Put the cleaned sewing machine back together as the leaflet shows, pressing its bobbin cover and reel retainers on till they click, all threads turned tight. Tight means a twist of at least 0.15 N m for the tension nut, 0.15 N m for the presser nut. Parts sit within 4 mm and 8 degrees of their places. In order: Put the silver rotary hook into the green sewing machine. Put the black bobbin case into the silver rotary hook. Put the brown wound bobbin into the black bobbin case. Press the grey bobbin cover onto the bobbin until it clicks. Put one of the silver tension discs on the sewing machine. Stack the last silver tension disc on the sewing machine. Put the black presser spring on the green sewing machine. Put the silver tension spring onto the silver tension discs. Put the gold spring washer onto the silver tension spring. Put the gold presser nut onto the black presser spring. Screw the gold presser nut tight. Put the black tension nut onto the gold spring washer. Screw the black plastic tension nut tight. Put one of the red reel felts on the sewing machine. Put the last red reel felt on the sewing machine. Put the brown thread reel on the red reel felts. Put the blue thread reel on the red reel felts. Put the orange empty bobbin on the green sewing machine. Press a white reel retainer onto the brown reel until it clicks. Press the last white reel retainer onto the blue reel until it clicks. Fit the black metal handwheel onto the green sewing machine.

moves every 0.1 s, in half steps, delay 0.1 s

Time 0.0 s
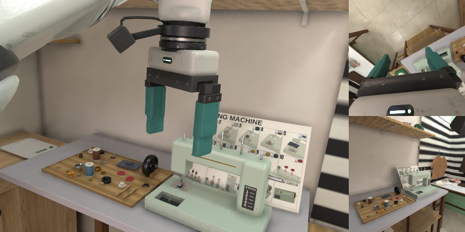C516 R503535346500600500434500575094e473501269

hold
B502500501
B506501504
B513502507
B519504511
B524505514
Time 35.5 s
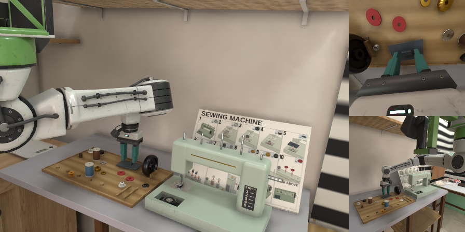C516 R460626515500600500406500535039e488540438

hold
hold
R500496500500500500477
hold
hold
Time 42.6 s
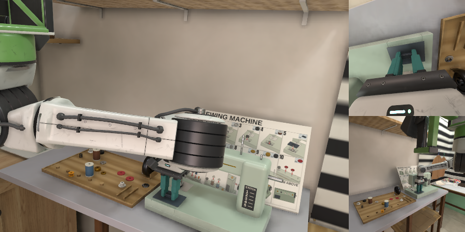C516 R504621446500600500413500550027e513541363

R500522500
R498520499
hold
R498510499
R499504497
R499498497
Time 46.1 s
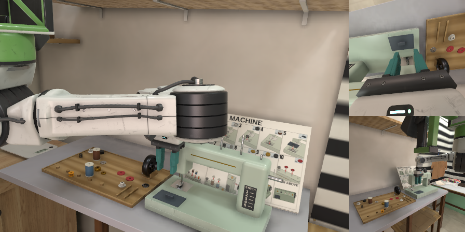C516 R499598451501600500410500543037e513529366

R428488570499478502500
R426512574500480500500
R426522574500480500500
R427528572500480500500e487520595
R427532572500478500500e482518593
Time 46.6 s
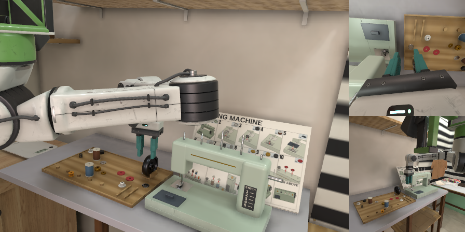C516 R480598470500600500403500525037e512528388

R430534571502478501500e476526596
R428534570502480501500e471526591
R428534570503480499500
R428538570500480500500
R429532573500480500500
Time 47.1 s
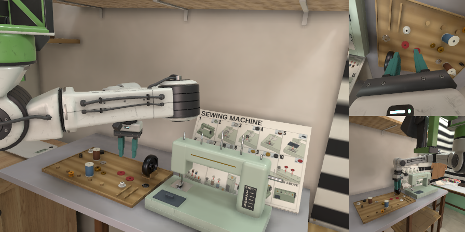C516 R461607489500600500400500506037e505534413

R428536570500478500500e447526585
R428536570502478501500
R428534570503480499500
R430532571503484499500e432524575
R432532568500488500500e433518566
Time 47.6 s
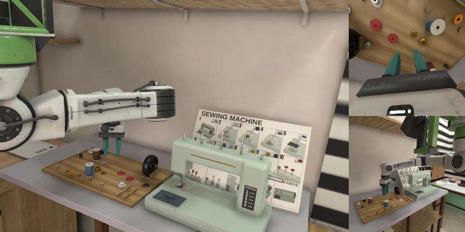C516 R442617508500600500401500487037e491542435

R446526555e439518554
R459520539502498501500e455520537
R479506523e476508519
Re495504504
hold
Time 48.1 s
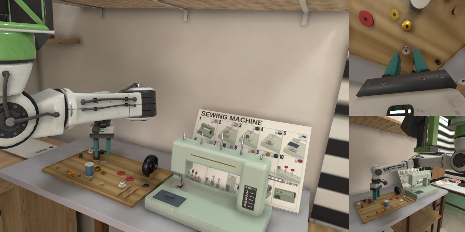C516 R431622519500600500401500483037e477546448

hold
hold
hold
R502522501
R504542502
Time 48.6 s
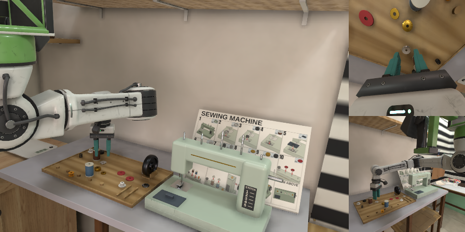C516 R431622519500600500401500483037e478546448

R502546501
R500532500
R500518500
hold
hold
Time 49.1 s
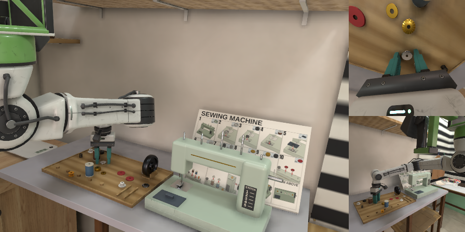C516 R432631519500600500401500483037e476552448

R500498500500500500480
hold
hold
hold
hold
hold
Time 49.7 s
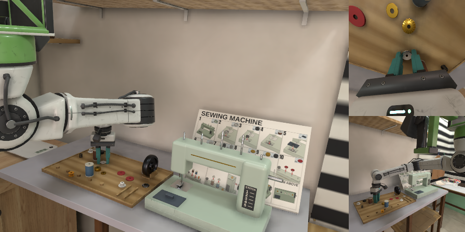C516 R432631519500600500401500483026e476552448

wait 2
R501468498e504476500
R507436495e514458496
R530418482500504500500e535450478
R555422466498508499500e550450461
R574426456498514499500
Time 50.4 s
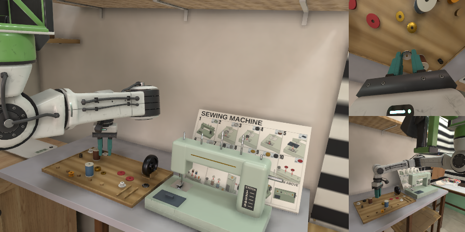C516 R436618516500600500401500485026e480545446

R579434450500518500500
R585440448500520500500
R585440448498520499500e553458431
R585440448498520499500e547454430
R585440448499520502500e543460428
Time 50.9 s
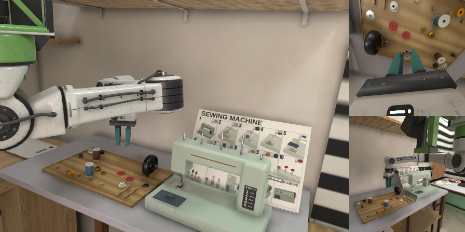C516 R458601503501600500400501501026e496534429

R585442448499522502500e539466428
R585442448500522500500e534462425
R585442448498520499500
R585440448498520499500
R583440447500520500500
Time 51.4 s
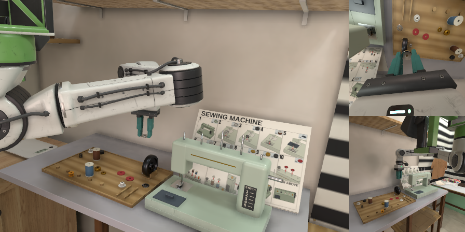C516 R480586490500600500402500520026e506524409

R583442447500520500500e515466431
R585444448498520499500e510466435
R587446449498522499500e507470440
R588450445500522500500e505476439
R590452446500520500500e503478445
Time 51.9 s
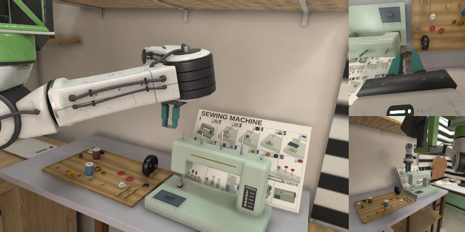C516 R503571476500600500408500539026e509516391

R591456445500516500500e501482448
R588462445500512500500e501486453
R573470453498508499500
R554478468
R529488484
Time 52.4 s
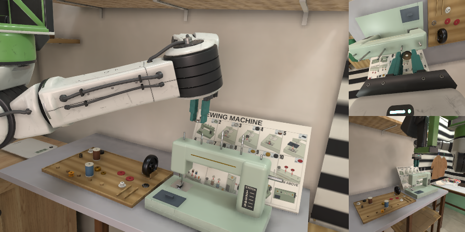C516 R524561462500600500413500549026e510512378

hold
hold
hold
hold
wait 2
R500522500
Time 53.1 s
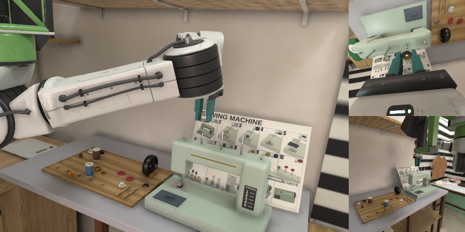C516 R527560461501600499413501549026e510512377

R501544498502500501500
R501552498
R500546500e505520496
R499538502
R498530499
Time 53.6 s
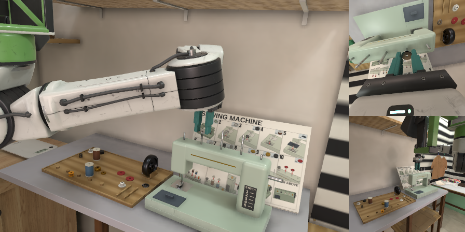C516 R527571461500600500413500549026e511517376

R498528499
R500528500
R500528500
R500528500
R500516500
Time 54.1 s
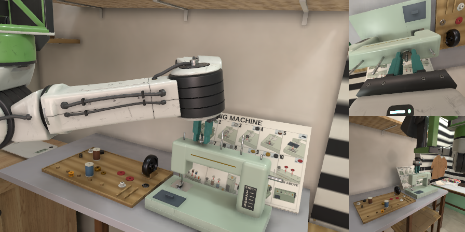C516 R527579461500600500413500549026e512521376

hold
hold
hold
R500498500500500500511
hold
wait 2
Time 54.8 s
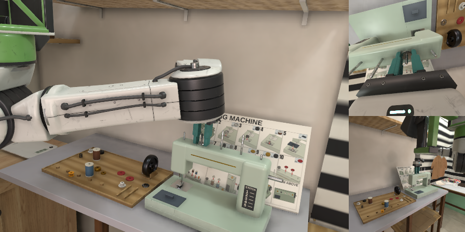C516 R527580461500600500413500549026e512523376

hold
hold
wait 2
R499470497
R498440499e493462501
R492414502500498500500e488446505
